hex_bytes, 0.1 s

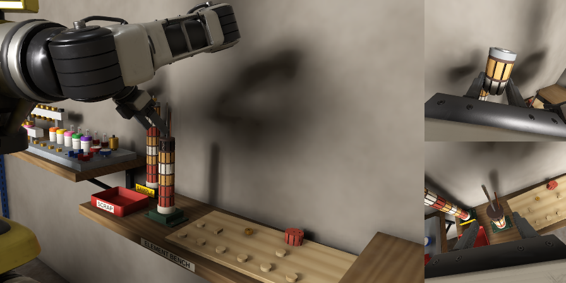R -150 165 926, 49 75 45, 68 0 -74, 74. L -291 41 1102, 94 0 33, 33 0 -94, 44. Base. Camera 442, 1 21 98, 100 -3 0

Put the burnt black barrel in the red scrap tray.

8028038B6800800800546800800800800800800B02800800800
